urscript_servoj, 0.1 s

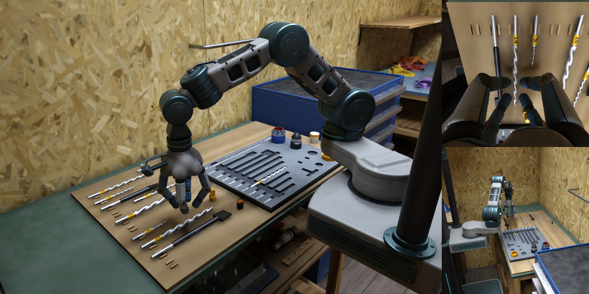R joints 24 -88 41 81 0 59 109, 414 343 83, 0 -1 -100, 70 -71 1, 30, tips 0 -25 158, 25 0 158, 0 24 157, -24 0 158. Torso joints 578. Base. Camera -178 757 567, 67 -62 -42, -69 -73 -3
servoj([0.4174, -1.5318, 0.7103, 1.4158, 0.0055, 1.0296, 1.8981])
rq_move(207)
set_thumb([0.000, -0.025, 0.158])
set_index([0.025, 0.000, 0.158])
set_middle([0.000, 0.024, 0.157])
set_ring([-0.024, 0.000, 0.158])
set_torso([0.578])
set_base([0.000, 0.000, 0.0000])

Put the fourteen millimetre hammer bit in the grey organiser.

servoj([0.3859, -1.5095, 0.7561, 1.3908, 0.0006, 0.9990, 1.9121])
set_thumb([0.000, -0.025, 0.157])
set_index([0.026, 0.000, 0.158])
set_base([0.000, 0.000, -0.0001])
